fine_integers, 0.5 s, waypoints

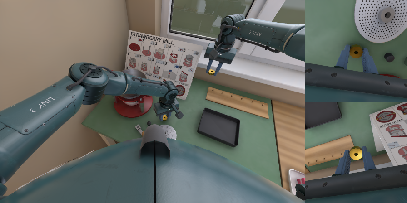R 608 -276 203, -1 -1 -100, 47 88 -1, 27. L 460 -57 18, -1 1 -100, -38 93 1, 29. Base. Head 1 53. Camera 104 1 621, 61 1 -79, 1 -100 0
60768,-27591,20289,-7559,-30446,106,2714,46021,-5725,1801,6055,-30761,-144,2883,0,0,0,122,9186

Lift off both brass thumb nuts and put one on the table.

60772,-27538,20250,-7562,-30495,147,2081,46019,-5730,1540,6106,-30769,-144,1896,-48,3,-1,123,9173
